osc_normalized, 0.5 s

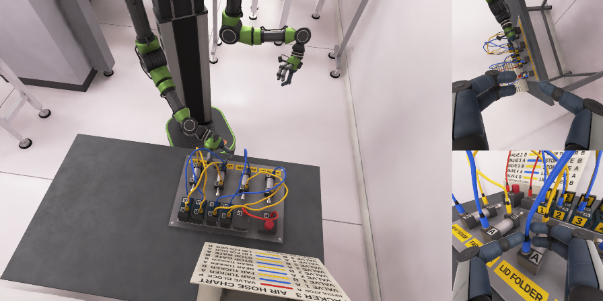R 644 -76 85, 98 3 -21, 6 -99 11, 8, tips 0 -13 126, 12 11 131, -12 12 129. L 375 330 182, 50 -78 -38, 0 44 -90, 31, tips 0 24 129, 12 -24 130, -12 -24 130. Base. Camera 1104 -285 1073, -46 22 -86, 39 92 2

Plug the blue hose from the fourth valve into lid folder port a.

[-0.009, 0.000, 0.015, 0.000, 0.000, 0.000, 0.53, 0.000, -0.008, 0.001, 0.000, 0.019, 0.000, 0.000, 0.010, -0.004, -0.003, 0.000, 0.001, 0.000, 0.000, 0.000, 0.51, 0.000, 0.000, 0.000, 0.000, 0.000, 0.000, 0.000, 0.000, 0.000, 0.000, 0.000, 0.000]
